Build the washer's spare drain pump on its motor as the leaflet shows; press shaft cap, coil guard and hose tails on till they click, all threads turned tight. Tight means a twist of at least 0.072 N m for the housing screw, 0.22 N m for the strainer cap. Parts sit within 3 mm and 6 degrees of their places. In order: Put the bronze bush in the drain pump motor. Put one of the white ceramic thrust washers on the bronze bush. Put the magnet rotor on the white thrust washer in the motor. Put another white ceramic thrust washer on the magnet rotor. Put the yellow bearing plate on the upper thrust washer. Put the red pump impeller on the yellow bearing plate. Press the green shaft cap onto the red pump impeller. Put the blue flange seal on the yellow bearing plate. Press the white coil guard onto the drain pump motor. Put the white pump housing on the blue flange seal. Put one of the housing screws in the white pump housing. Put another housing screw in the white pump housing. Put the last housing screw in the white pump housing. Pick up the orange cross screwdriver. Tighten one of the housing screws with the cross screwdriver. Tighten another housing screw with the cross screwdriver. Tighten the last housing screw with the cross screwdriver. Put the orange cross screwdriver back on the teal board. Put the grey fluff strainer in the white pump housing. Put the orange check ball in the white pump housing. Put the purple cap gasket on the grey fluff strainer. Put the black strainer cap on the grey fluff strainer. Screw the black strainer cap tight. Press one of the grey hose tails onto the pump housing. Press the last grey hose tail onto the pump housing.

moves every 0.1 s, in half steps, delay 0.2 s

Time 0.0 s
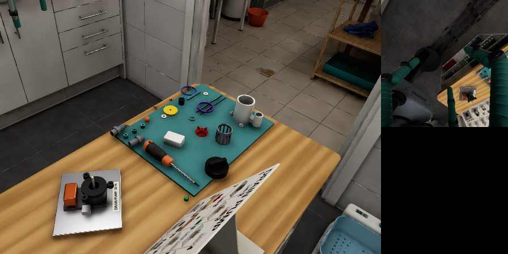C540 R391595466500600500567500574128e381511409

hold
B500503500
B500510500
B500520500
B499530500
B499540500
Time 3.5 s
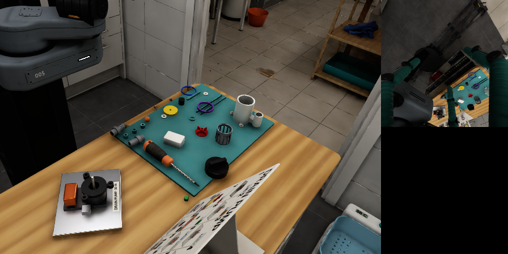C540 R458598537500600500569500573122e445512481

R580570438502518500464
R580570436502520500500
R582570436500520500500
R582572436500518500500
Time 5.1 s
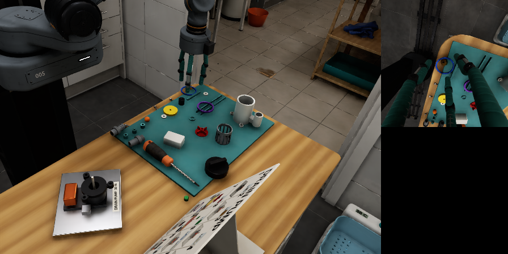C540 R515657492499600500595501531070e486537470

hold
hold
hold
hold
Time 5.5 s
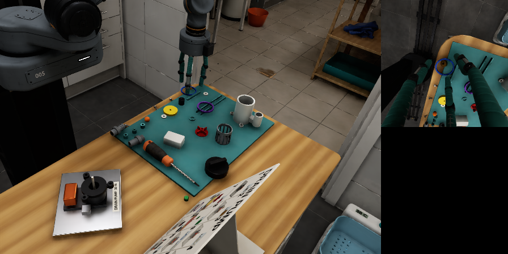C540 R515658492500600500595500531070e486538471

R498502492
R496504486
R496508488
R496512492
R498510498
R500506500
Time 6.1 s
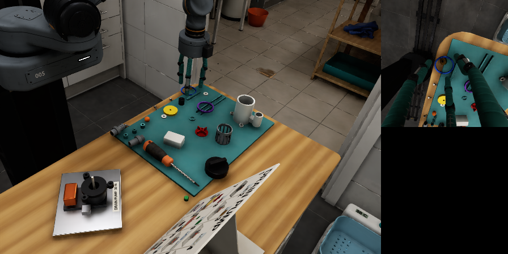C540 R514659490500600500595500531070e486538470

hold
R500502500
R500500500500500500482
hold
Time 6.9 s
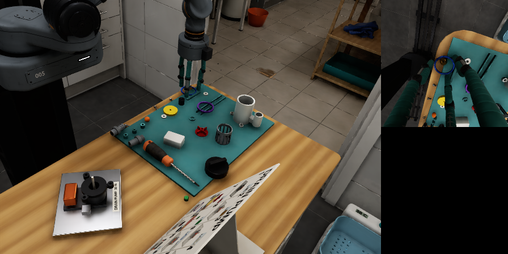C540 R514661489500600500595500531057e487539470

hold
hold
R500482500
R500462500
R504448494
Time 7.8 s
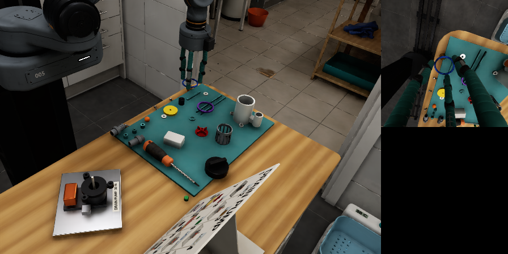C540 R515650488500600500595500531056e484532466

R559456410
R561460406
R561466408
R557474412
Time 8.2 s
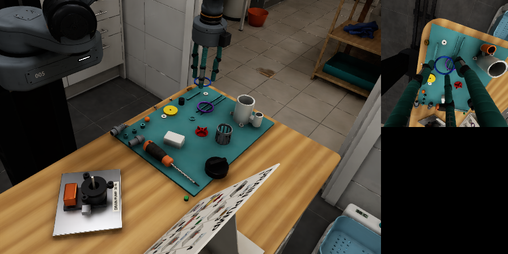C540 R526639471500600501595500531056e485527452

R548484422
R538498440
R526516460
R516536478
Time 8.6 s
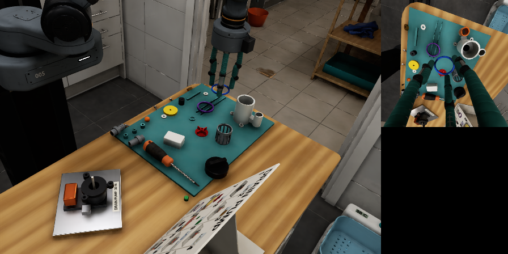C540 R538633451500600501595500531056e489529441

R506550492
R502556500
R500558502
R500558500
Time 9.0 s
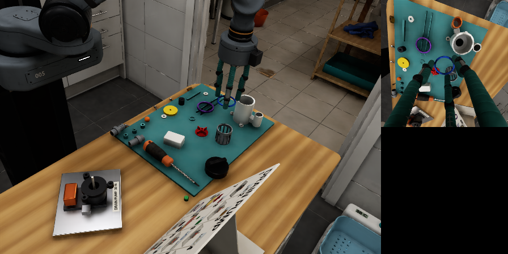C540 R542640445499600500595500531056e493534438

R500556500
R500544500
R500530500
R500516500
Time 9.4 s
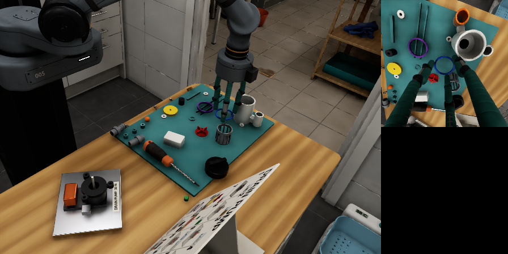C540 R542652446500600500595500531056e498540439

R500506500
R500502500
hold
hold
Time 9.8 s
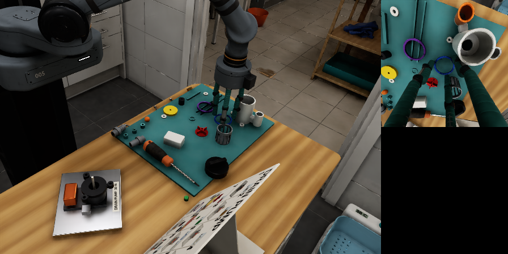C540 R542657446500600500595500531056e499543439

hold
hold
hold
R500504500
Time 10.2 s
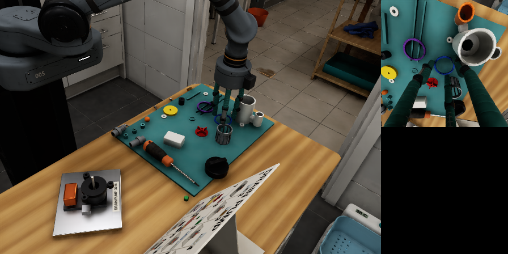C540 R542657446500600500595500531056e499543439

R500508500
R500510500
R500510500
R500510500
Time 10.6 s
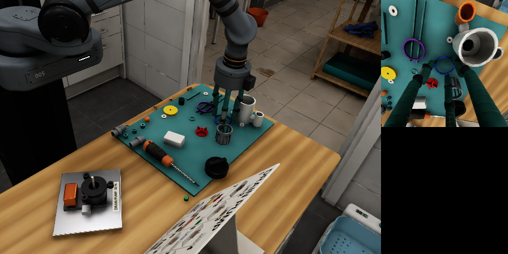C540 R542658446500600500595500531056e499543439

R500510500
R500510500
R500510500
R500510500
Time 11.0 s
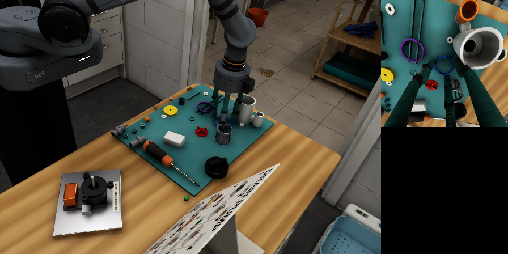C540 R541660446500600500595500531056e500545439

R500500500
hold
hold
hold
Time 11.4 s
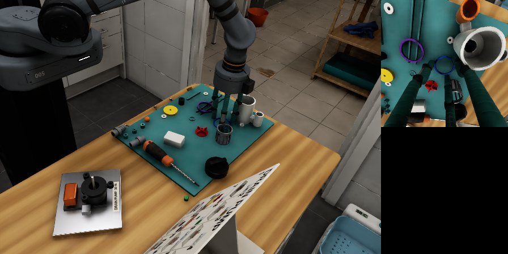C540 R542661446500600500595500531056e500546439

hold
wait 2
R500500500500500500511
hold
hold
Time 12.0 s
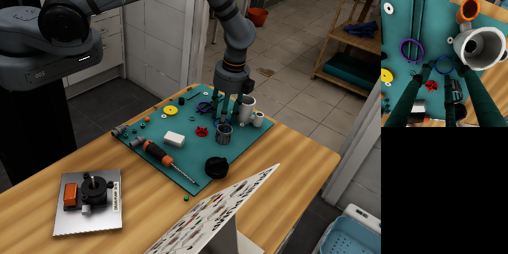C540 R541661446500600500595500531056e500545439

hold
hold
hold
hold
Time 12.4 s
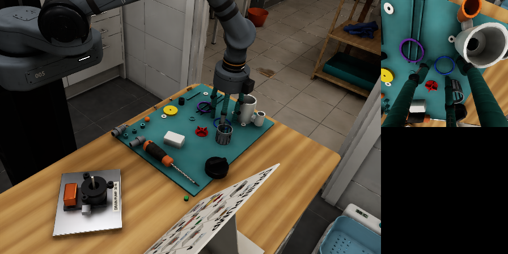C540 R541661446500600500595500531067e500545439

hold
hold
hold
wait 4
R496482498
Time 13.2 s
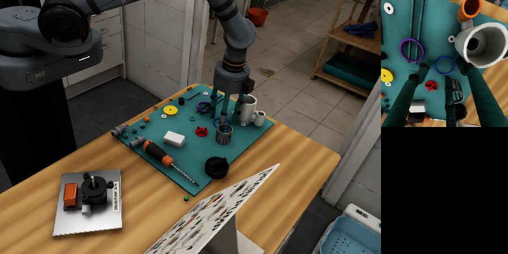C540 R541661446500600500595500531067e500545439

R492462498
R486442496
R482432496500498500469
R482434500500492502500
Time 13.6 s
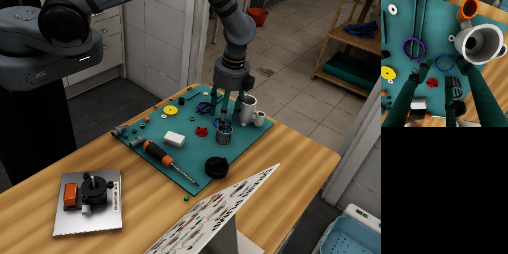C540 R541657445501600500595499531067e498542439

R480446508498484502500
R474464530498474502500
R466480556500464502500
R458496582500454500500
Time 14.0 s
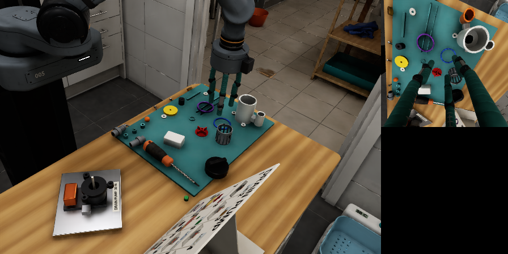C540 R537643445501600500593499537053e491532438

R451508600500446500500
R449516608496440498500
R451522608492440496500
R453528604488442492500
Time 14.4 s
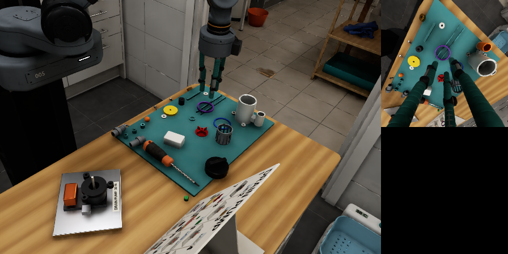C540 R528641462501600500575499566036e486528447

R459532594486444490500
R468536576488452492500
R478538554490464494500
R490536528494476496500
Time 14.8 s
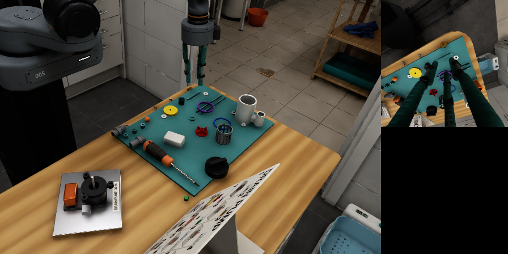C540 R518647485508599493538504592036e481530467

R498528508496486498500
R502516500498492500500
R502506500
hold
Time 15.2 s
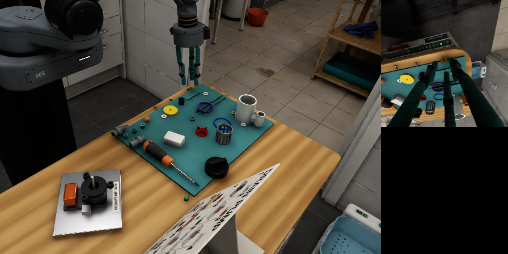C540 R515655492513598488519509598036e480535476

hold
hold
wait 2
R496494502496500494495
R492490506488502488500
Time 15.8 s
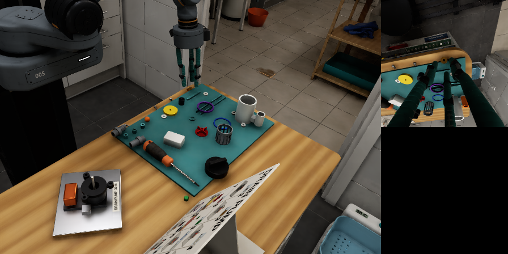C540 R515655492513599489518509598036e481535477

R484496512478502478500
R480504518470504468500
R484510518470504468500
R490512512474502472500
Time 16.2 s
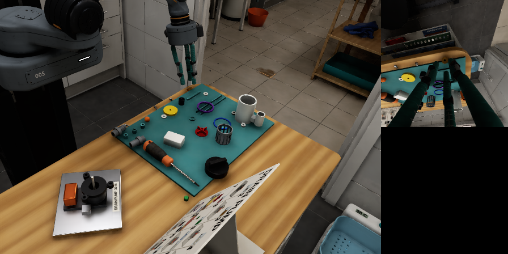C540 R513655494524594477521518596031e476536482

R498514502484500482500
R504514496494500492500
R506510494498500496500
hold
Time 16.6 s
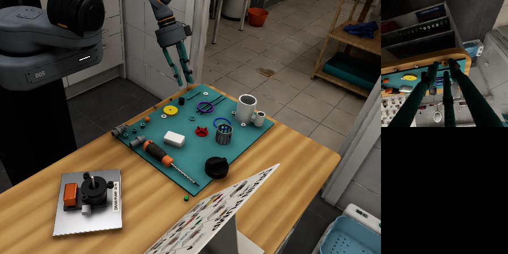C540 R511657496539584463526529592031e468544496

hold
R500500500
hold
hold
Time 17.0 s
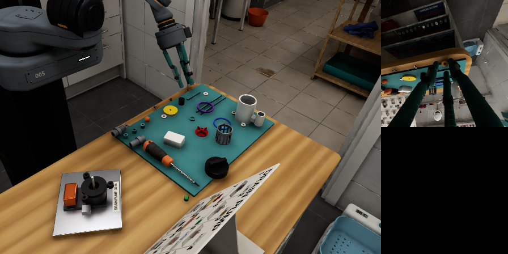C540 R512658495540584462527529592031e468546496

hold
R504510496496500494495
R508518494494500488500
R508516496
R504510496
R502504496
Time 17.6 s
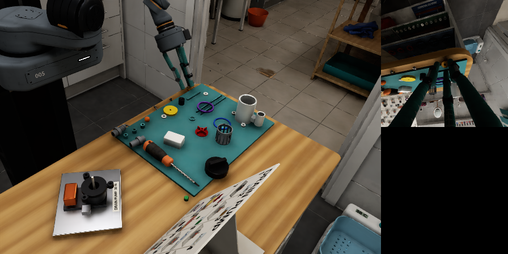C540 R513660494544581460528530591026e468549498

R502504496
R502504496498500500489
hold
hold
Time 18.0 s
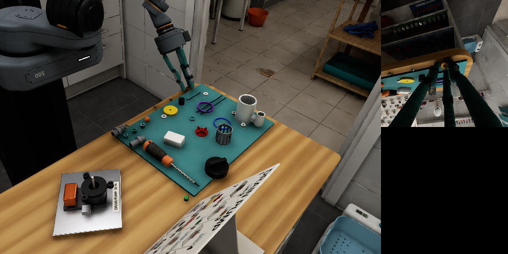C540 R513661494545580460528529591026e468550498

hold
hold
R502502498500500500495
hold
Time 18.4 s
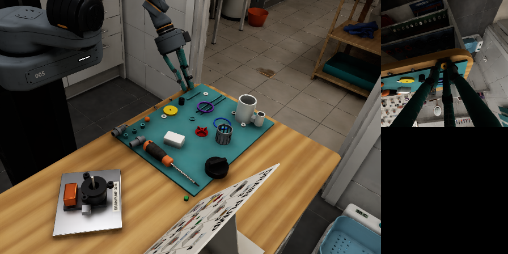C540 R514661494545580460528530591019e468551499

hold
hold
hold
hold
R502482500
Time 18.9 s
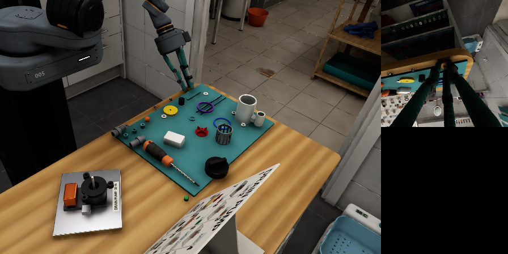C540 R514661494545580460528530591019e468551498

R500464498502500500500
R494456488508508498500
R488456474516520496500
R476458446526532498500
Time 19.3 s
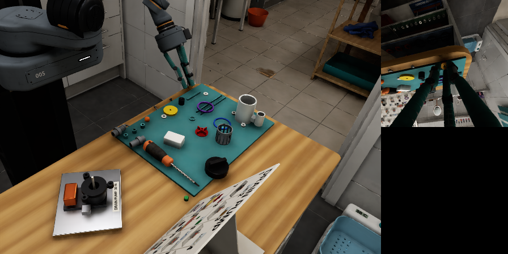C540 R514658494545580461528529591019e467547497

R464462420534542502500
R457468402540552506500
R455472394540558508500
R453476392540560512500
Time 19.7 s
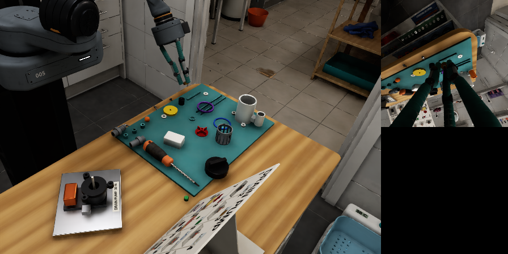C540 R509648483538586467548511587019e465534480

R453478394538560516500
R453478392534562518500
R453480392530562518500
R453480392526562518500
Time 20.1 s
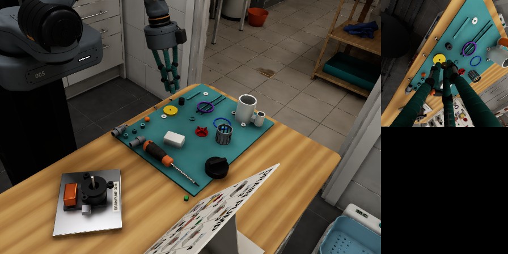C540 R498643459521596482581493558019e461521451

R455480390522564518500
R455482390514564512500
R455482388506564506500e448488418
R455482388502562502500e436492424
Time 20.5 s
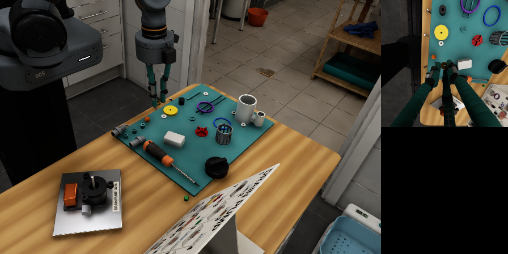C540 R487638435503600498599497513019e456514426

R453482388500560502500e440492434
R453484388498562502500e442492442
R457486390498562502500
R457486388498562502500
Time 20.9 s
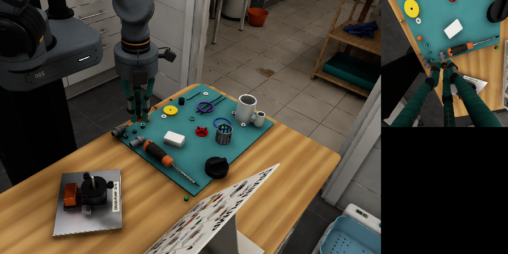C540 R477634411500600501594500466019e444512409

R457488386498562500500
R457494390496560500500
R459498398496556502500
R468508416498546502500
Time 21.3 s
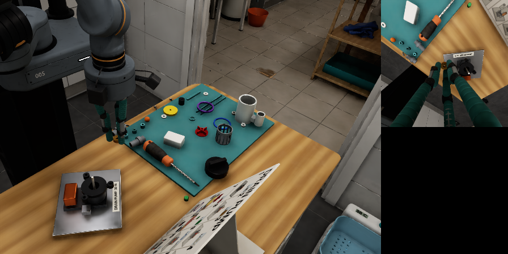C540 R467631386501600502567501426019e432511397

R476516436498536502500
R488522464496522500500
R496522486496512500500
R500514498
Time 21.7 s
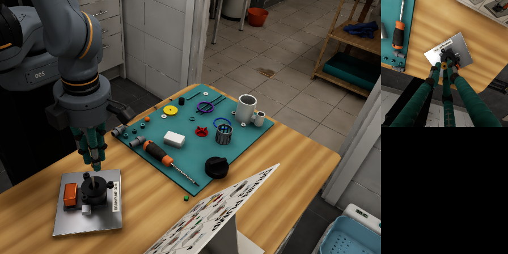C540 R459632368500600501537501407019e429513388

hold
R502502500500500500500
hold
hold
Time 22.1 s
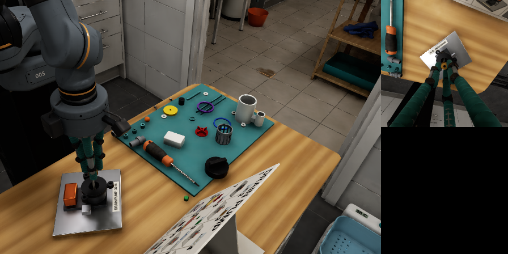C540 R458635366500600500531500405019e431514386

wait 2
R498502500
R498506502
R496508504
R496508504500500498500
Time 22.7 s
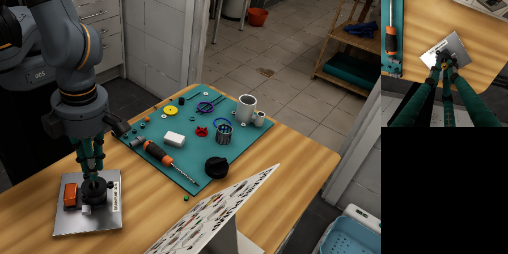C540 R458636366500600500531500405019e431514386

R496508502
R494510502
R496510500502500500500
R500510500
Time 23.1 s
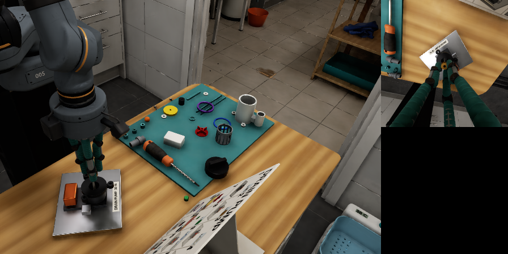C540 R458638367501600500531500405019e431514385

R500512500
R500512500
R500510500
R500510500
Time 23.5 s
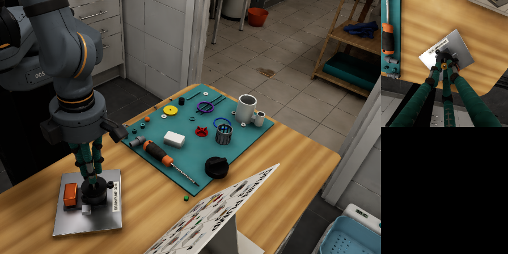C540 R457640367501600501531501405019e433516384

R500510500
R500510500
R500510500
R500512500
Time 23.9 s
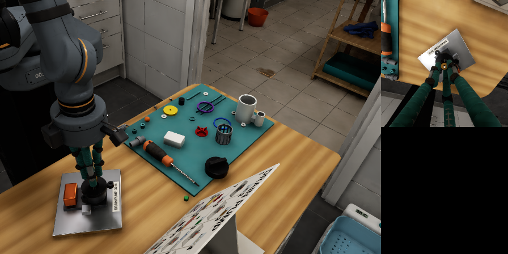C540 R457643367501600501531500405019e434517383

R500512500
R500510500
R500510500
R500510500
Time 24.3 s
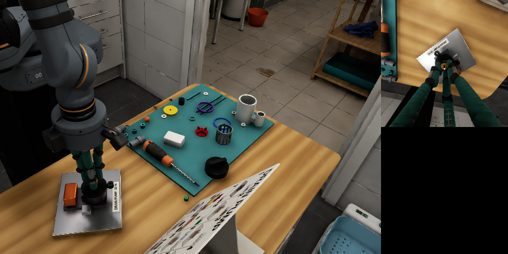C540 R457645367501600501531501405019e436518381

R500508500
R500508500
hold
R500502500
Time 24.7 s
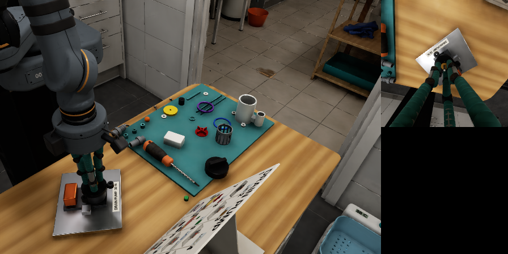C540 R457647367501600501531501405019e437520380

hold
hold
R500500500500500500510
R500500500500500500509
hold
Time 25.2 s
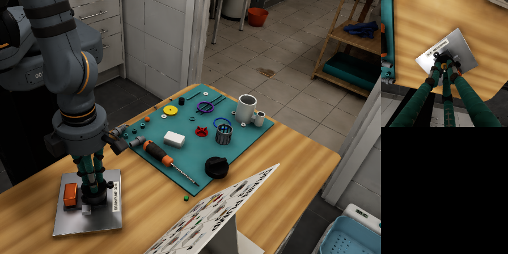C540 R457648367501600501531500405019e438520380

hold
hold
hold
R500480500
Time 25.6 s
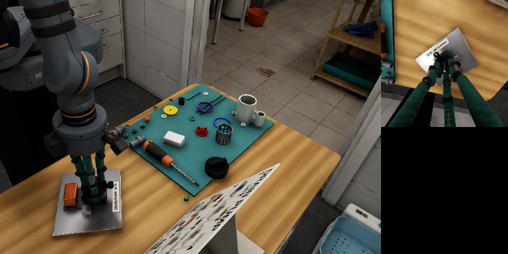C540 R457648367501600501531500405028e438520380

R500458500
R500444502500496500500
R504442506500492500500
R514454522500480500500
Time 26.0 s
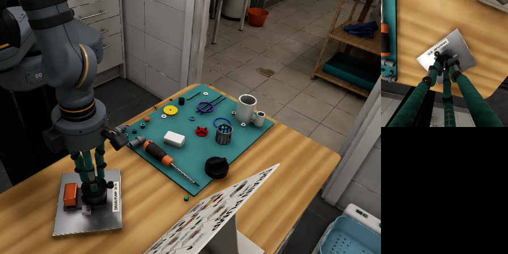C540 R457643367501600501531500405028e435517382

R528470544500464500500
R546486574500444502500
R557498596500430502500
R563504606500424500500
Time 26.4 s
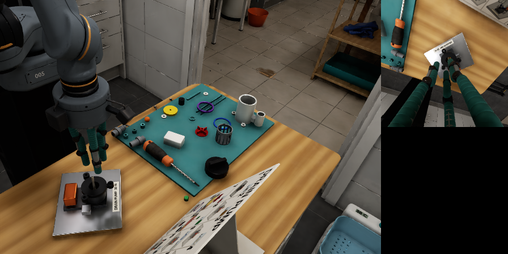C540 R460633372502600500546500411028e430512390

R565508608500422500500
R563512610500420500500
R565514608500422500500e558516552
R565514608502422500500
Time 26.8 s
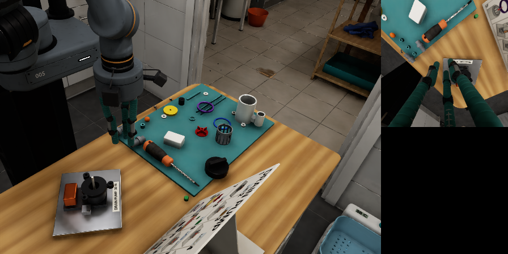C540 R474634394500600500586499450028e440512401

R563516608502422500500
R565516608502422500500
R565518610502422500500
R565518608502422498500
